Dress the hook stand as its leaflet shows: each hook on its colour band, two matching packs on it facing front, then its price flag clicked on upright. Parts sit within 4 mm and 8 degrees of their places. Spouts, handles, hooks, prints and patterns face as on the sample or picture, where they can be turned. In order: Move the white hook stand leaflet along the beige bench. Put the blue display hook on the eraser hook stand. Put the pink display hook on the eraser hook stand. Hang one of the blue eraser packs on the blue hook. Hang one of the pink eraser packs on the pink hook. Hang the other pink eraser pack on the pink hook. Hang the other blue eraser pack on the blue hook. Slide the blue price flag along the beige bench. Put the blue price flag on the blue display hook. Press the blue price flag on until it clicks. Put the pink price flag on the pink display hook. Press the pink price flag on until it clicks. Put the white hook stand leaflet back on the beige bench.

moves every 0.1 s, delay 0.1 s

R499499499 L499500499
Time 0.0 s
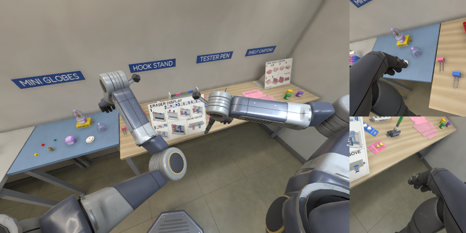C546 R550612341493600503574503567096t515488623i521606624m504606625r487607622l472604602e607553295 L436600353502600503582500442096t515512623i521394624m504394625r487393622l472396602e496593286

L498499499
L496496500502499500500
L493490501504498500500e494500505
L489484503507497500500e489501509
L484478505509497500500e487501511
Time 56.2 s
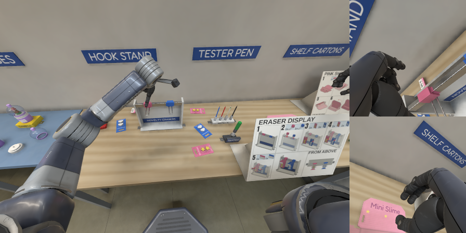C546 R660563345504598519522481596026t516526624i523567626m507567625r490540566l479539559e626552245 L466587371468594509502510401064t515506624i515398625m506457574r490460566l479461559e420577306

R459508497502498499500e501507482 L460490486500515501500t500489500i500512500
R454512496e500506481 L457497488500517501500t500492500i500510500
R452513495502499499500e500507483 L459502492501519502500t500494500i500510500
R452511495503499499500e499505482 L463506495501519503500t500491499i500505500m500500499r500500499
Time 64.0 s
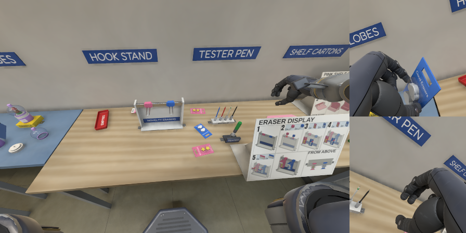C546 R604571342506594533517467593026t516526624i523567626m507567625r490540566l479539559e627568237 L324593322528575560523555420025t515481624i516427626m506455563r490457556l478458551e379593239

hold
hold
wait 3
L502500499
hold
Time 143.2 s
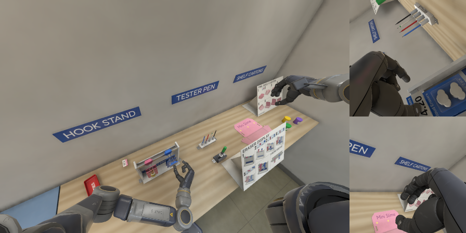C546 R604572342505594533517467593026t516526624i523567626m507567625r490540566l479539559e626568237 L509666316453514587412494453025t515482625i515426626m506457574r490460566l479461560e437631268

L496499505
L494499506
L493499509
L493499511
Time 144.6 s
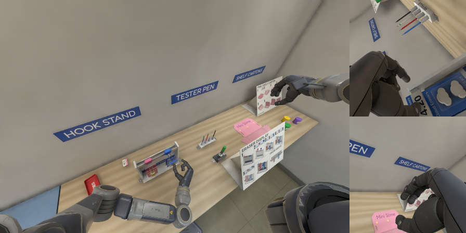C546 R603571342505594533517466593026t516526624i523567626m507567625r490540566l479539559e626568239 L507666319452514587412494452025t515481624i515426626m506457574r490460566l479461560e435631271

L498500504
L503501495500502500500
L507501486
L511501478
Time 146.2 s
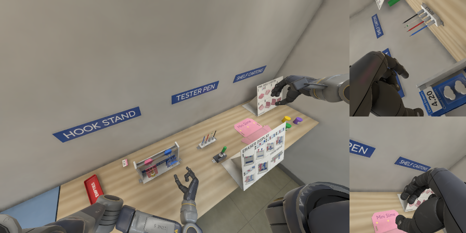C546 R604572342505594533517467593026t516526624i523567626m507567625r490540566l479539559e626568237 L509659303447522582416500446041t515492625i515415626m506457574r490460566l479461560e439634262

L467469501497487487500
L463471504496487487500
L461473506496487487500
L460476509497487488500
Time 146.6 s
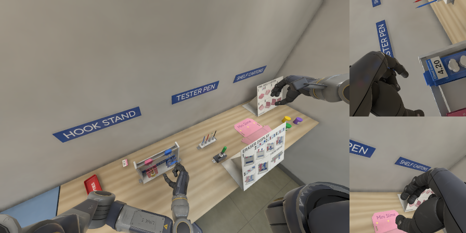C546 R604572342505594533517467593026t516526624i523567626m507567625r490540566l479539559e626568237 L496648304439536571427511432042t515493625i515415626m506457574r490460566l479461560e433632265

L460479510497487488500e473493498
L459482512497488487500e471493493
L458486513497488487500e470490495
L458490514497487488500e470487495
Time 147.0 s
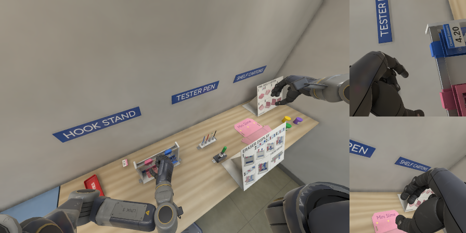C546 R604571342505594533517467593026t516526624i523567626m507567625r490540566l479539559e626568237 L476640310436554555446520418042t515493625i515415626m506457574r490460566l479461560e417626266

L459494514497487487500e471487492
L460498514497488487500e470487487
L460502515497488487500
L461506515497488487500
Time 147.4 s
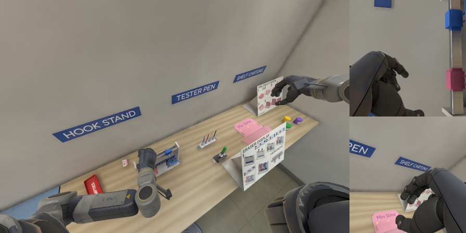C546 R604572342505594533517467593026t516526624i523567626m507567625r490540566l479539559e627568237 L458639316439569540467524409042t515493625i515415626m506457574r490460566l479461560e404620260

L462510515497488487500
L462515515496488487500
L463519516497488487500
L465523516497488487500
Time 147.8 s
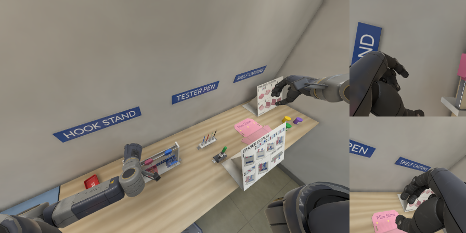C546 R604571342505594533517467593026t516526624i523567626m507567625r490540566l479539559e627568237 L442647323449582525490523403042t515493625i515415626m506457574r490460566l479461560e395616250

L466526515497488487500
L466530514497488486500
L467535514497489486500
L470539513497489487500
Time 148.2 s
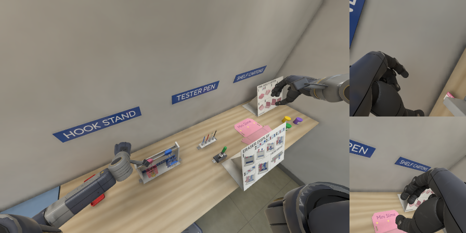C546 R604572342505594533517467593026t516526624i523567626m507567625r490540566l479539559e627568237 L428661330463592512512517402042t515493625i515415626m506457574r490460566l479461560e394616242

L473541512497489487500
L476543511498489488500
L478544510498489488500e508507502
L483542508498491489500
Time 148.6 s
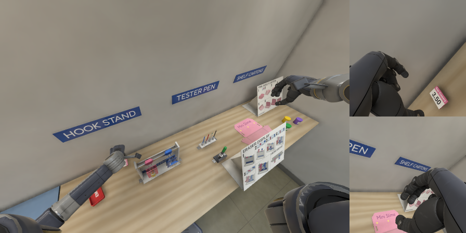C546 R604571342505594533517467593026t516526624i523567626m507567625r490540566l479539559e627568237 L419678334478598503529509405042t515493625i515415626m506457574r490460566l479461560e397618240

L486538506498492490500
L491531503498493492500
L495521501499494494500
L498510500
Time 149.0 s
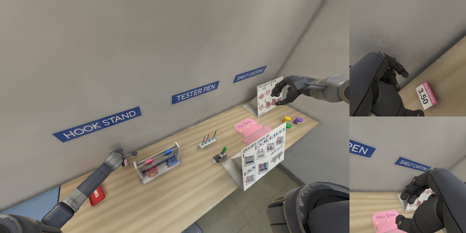C546 R604572341506594533517467593026t516526624i523567626m507567625r490540566l479539559e627568236 L415693337492600497541501409042t515493625i515415626m506457574r490460566l479461560e400621242

hold
L500500499500500500500
hold
L499501499
L500506499
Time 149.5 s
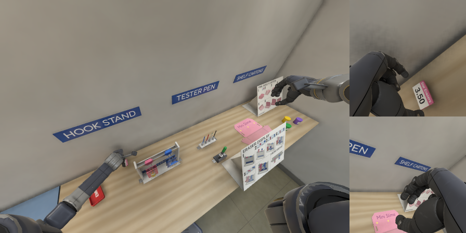C546 R604572341505594533517467593026t516526624i523567626m507567625r490540566l479539559e627568237 L415695337494600497543500410042t515493625i515415626m506457574r490460566l479461560e401622243

L501513499
L500516500
L500515500e503502505
L500512499
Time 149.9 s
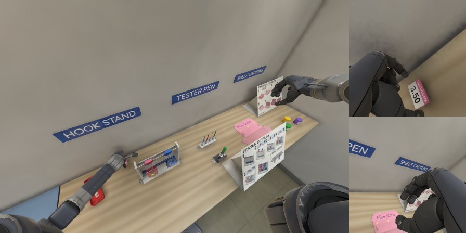C546 R604572342505594533517467593026t516526624i523567626m507567625r490540566l479539559e627568237 L415701337494600497543500410042t515493625i515415626m506457574r490460566l479461560e403624244

L499510498t500497500i500503500
L500507499t500496500i500504500
L500504499
Lt500497500i500504500
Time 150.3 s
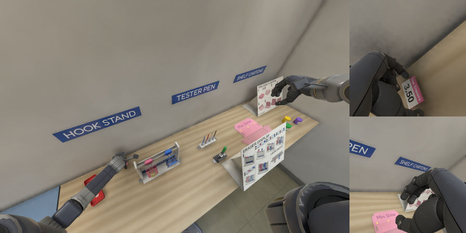C546 R604571341505594533517467593026t516526624i523567626m507567625r490540566l479539559e627568236 L415705337494600497543500410039t515491625i515417626m506457574r490460566l479461560e404624245

Lt500497500i500504500
Lt500497500i500505500
Lt500497500i500505500
Lt500496500i500506500
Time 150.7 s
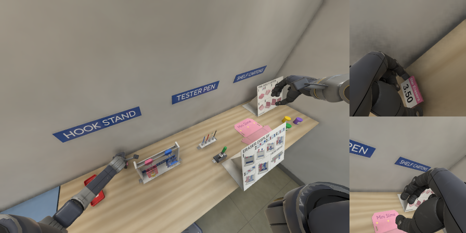C546 R604571341505594533517467593026t516526624i523567626m507567625r490540566l479539559e627568237 L415705337494600497543500410033t515487625i515422626m506457574r490460566l479461560e405625245

Lt500501500i500501500
Lt501495499i501506499r500500499l500500499
Lt501488499i502512498m500500497r500500497l500500497
Lt501483498i502516497
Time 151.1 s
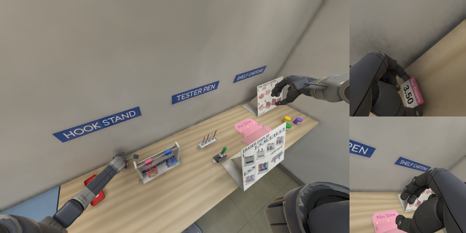C546 R604571341505594533517467593026t516526624i523567626m507567625r490540566l479539559e627568237 L415705337494600497543500410031t515487624i515425626m506457574r490460566l479461559e405625245

Lm500500497r500500497
Lt501482497i501517496m500500497r500500497l501499498
L500500500m500500497l501499498
Lt501483497m500500497r500500497l501499498
Lm500500497r500500497l500500498
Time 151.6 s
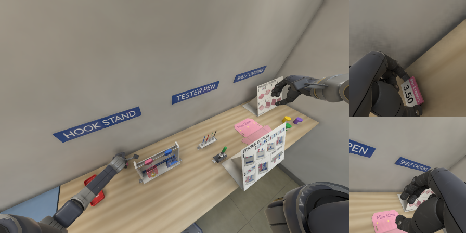C546 R604571341505594533517467593026t516526624i523567626m507567625r490540566l479539559e627568237 L415705337494600497543500410029t515485624i515426625m506457569r490460561l479460555e405625245

hold
Lm500500497r500499497l500500498
L500494498
L500483497500501500500
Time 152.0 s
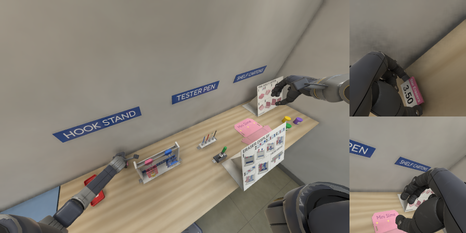C546 R604572341505594533517467593026t516526624i523567626m507567625r490540566l479539559e627568236 L415705337494600497543500410029t515485624i515426625m507456565r490459558l479460553e405624245

L499472493500502499500m500499498r500499499l500499499
L499464487500503498500e481486485
L499462479
L500465470r499499499l500499499
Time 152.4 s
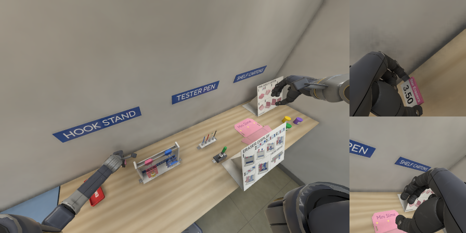C546 R604572341505594533517467593026t516526624i523567626m507567625r490540566l479539559e627568236 L415692333495600498540500408030t515485624i515426625m507456563r490458557l478459552e398620237

L502471471499499500500
L503479478499498501500
L503487487500498501500
hold
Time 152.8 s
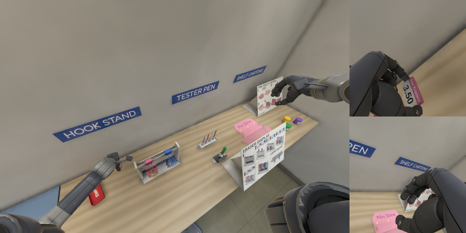C546 R604571342505594533517467593026t516526624i523567626m507567625r490540566l479539559e627568237 L415682324495600497541500409030t515485624i515426625m507455563r490458556l478458551e396618230

hold
hold
hold
B499498503
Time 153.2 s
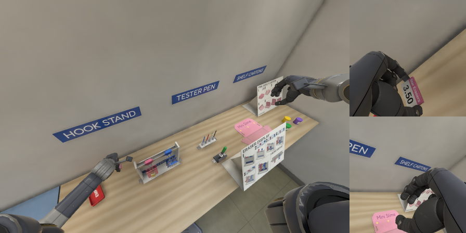C546 R604572342505594533517467593026t516526624i523567626m507567625r490540566l479539559e627568237 L416680322494600497542500409030t515485624i515426625m507455563r490458556l478458551e396617228

B494492512
B488483525
B482473537
L503497497500499501500 B477465548
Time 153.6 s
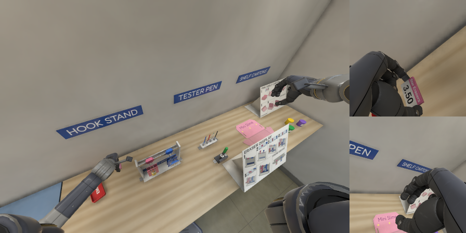C546 R604571341506594533517467593026t516526624i523567626m507567625r490540566l479539559e628568235 L417681322495600497542499409030t515485624i515426625m507455563r490458556l478458551e398617227

L504497497t500483498r500499500 B473459558
B470454566
B468450571
B467447573
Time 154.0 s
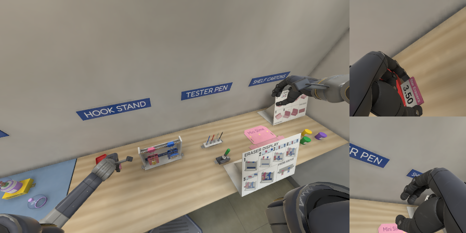C546 R604571341505594533517467593026t516526624i523567626m507567625r490540566l479539559e629568239 L416680322494600497543500410030t515486625i515426625m507455563r490457556l478458551e399618224

B467447574
B468449572
B470452568
B472456561
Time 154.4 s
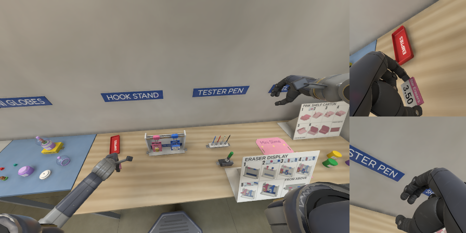C546 R604572342505594533517467593026t516526624i523567626m507567625r490540566l479539559e629568239 L416680323494600497543500410030t515486625i515426625m507455563r490457556l478458551e399618225

B476463553
B480470543
B486479531
B491488518
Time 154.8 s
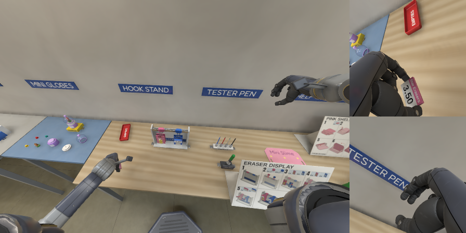C546 R604572342505594533517467593026t516526624i523567626m507567625r490540566l479539559e626568238 L415680323494600497543500410030t515486625i515426625m507455563r490457556l478458551e396618228

hold
hold
hold
hold
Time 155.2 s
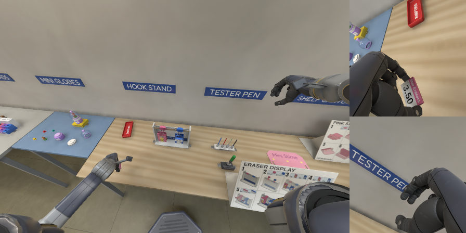C546 R603571342506594533517467593026t516526624i523567626m507567625r490540566l479539559e627568237 L415680322494600497543500410030t515486625i515426625m507455563r490457556l478458551e396618229

hold
hold
hold
hold
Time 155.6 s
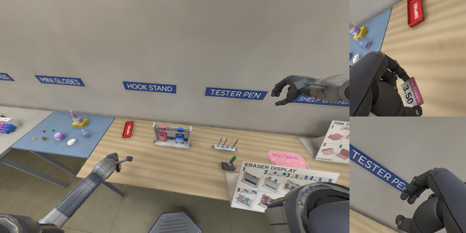C546 R604572342505594533517467593026t516526624i523567626m507567625r490540566l479539559e626568237 L416680322494600497543500410030t515486625i515426625m507455563r490457556l478458551e396618229

hold
L502493508501500499500
L506486516502500498500
L509485520506501495500
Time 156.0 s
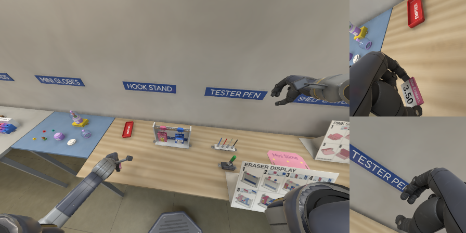C546 R604572342505594533517467593026t516526624i523567626m507567625r490540566l479539559e627568237 L416679324494600497543500410030t515486625i515426625m507455563r490457556l478458551e397618230

L510487521511501491500
L510490521514500488500
L511494520514500487500
L512498520514500487500
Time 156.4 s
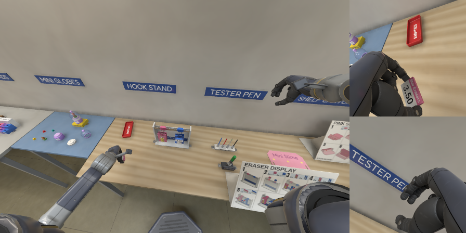C546 R604572342505594533517467593026t516526624i523567626m507567625r490540566l479539559e627568237 L422673335509599514543508410030t515486625i515426625m507455563r490457556l478458551e399621230

L513501520514500486500
L514505518513500486500
L514507517513499486500
L515509515513499486500
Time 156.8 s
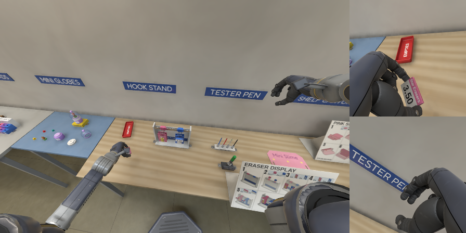C546 R604572342506594533517467593026t516526624i523567626m507567625r490540566l479539559e627568237 L428674344527591530545516412030t515486625i515426625m507455563r490457556l478458551e404624230

L516511513512499486500
L517513512512499485500
L518514512512498485500
L518515511511497485500
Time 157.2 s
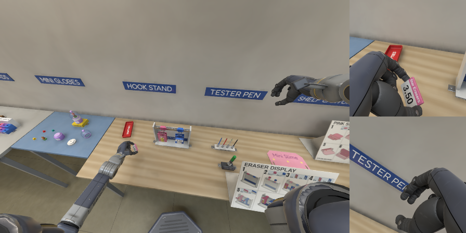C546 R604572342505594533517467593026t516526624i523567626m507567625r490540566l479539559e627568237 L436678351545576546550521416030t514486625i515426625m507455563r490457556l478458551e411629230

L520516509511497485500
L521516507511496485500
L522515505510494485500
L523514503509493485500
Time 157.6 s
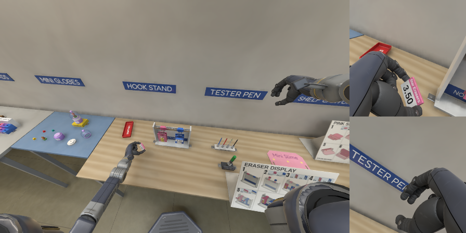C546 R604572342506594533517467593026t516526624i523567626m507567625r490540566l479539559e627568237 L447686356559553561561521423030t514486625i515426625m507455563r490457556l478458551e425635235

L524513501508492485500
L525510498508491485500
L526506495507490487500
L525500493506488488500
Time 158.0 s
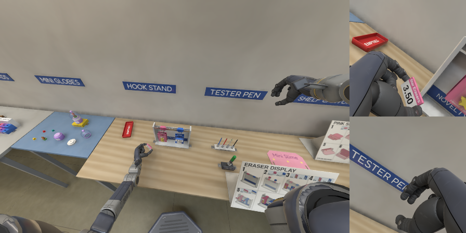C546 R604572342505594533517467593026t516526624i523567626m507567625r490540566l479539559e626568237 L458690357560531574574514434030t514486625i515426625m507455563r490457556l478458551e436637240

L524495491506486489500
L524488490506485491500
L523481489505485492500
L522473489504484493500
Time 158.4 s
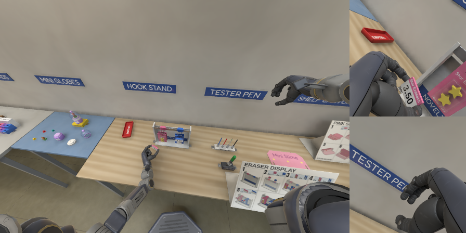C546 R604572342505594533517467593026t516526624i523567626m507567625r490540566l479539559e626568237 L468686354547515587587507452030t514486625i515426625m507455563r490457556l478458551e441638242

L520467490504483494500
L517465494505484495500
L514467500504486496500t502482497i502516497
L510475506503489498500
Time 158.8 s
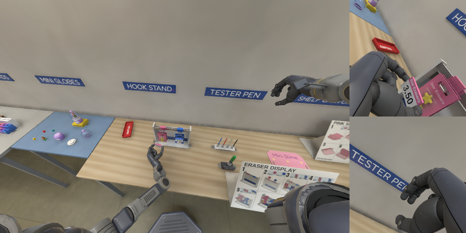C546 R604572342505594533517467593026t516526624i523567626m507567625r490540566l479539559e626568237 L474674351527508596596502472030t514486625i515426625m507455563r490457556l478458551e442638245

L506484509503491499500
L502492507
L500497502
hold
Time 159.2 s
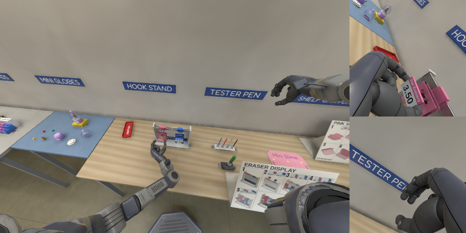C546 R604572341505594533517467593026t516526624i523567626m507567625r490540566l479539559e626568236 L477666354515504599599501485029t515485624i515426625m507455563r490457556l478458551e444636255

hold
hold
L501499502
L502498506500499499500
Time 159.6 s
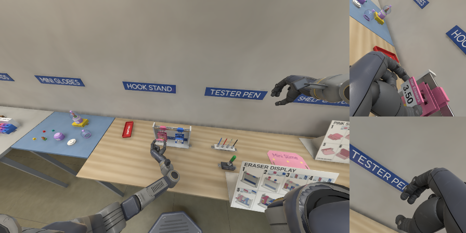C546 R604571341505594533517467593026t516526624i523567626m507567625r490540566l479539559e626568237 L477666354515504599599501485029t515485624i515426625m507455563r490457556l478458551e445636256

L502498507
L501499505
L499499503
L499499502
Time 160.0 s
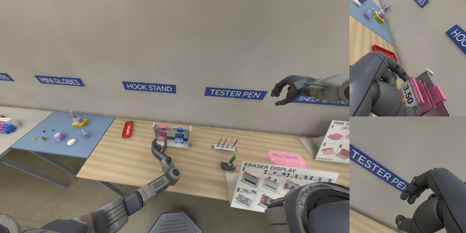C546 R604572341505594533517467593026t516526624i523567626m507567625r490540566l479539559e626568236 L478666357514504599599500486029t515485624i515426625m507455563r490457556l478458551e446635259

L499500502
L500500502
hold
hold
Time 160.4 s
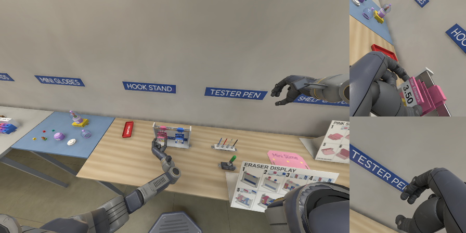C546 R604572341505594533517467593026t516526624i523567626m507567625r490540566l479539559e626568237 L479666358514504599599500486029t515485624i515426625m507455563r490457556l478458551e447635260

hold
hold
hold
L498499501499500501500
L498499502t500487498i502513498
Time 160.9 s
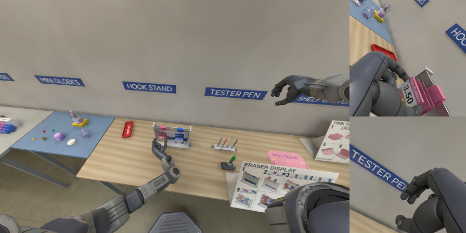C546 R604572341505594533517467593026t516526624i523567626m507567625r490540566l479539559e626568237 L479666359514504599599500486029t515485624i515426625m507455563r490457556l478458551e446635260

L499499502499500500500t500496500i501504500
Lt500501500i500499500
R499499498 Lt500502500i499498500
Lt500503500i499497500
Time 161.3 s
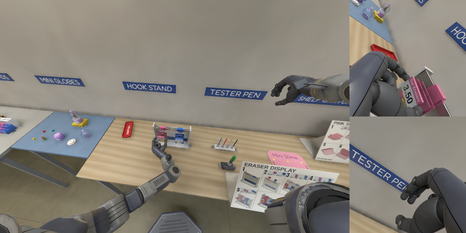C546 R604572341505594533517467593026t516526624i523567626m507567625r490540566l479539559e626568237 L479666359514505599599500486032t515486625i515424626m507455563r490457556l478458551e446635261

Lt500504500i500496500
Lt500505500i500493500m500501505r500502503l501502503
Lt501502500i501495500m500502507r500502506l501503504
Lm500502507r500501504l500501504
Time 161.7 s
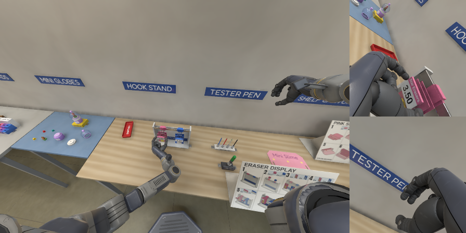C546 R604572341505594533517467593026t516526624i523567626m507567625r490540566l479539559e626568236 L479666359514505599599500486039t515491624i515417626m507457567r490459559l479460553e446635261

Lt500499500m500500506r500500503l501502503
Lm500499505r500500502l501502503
Ll501501503
Lr500500502l500500502
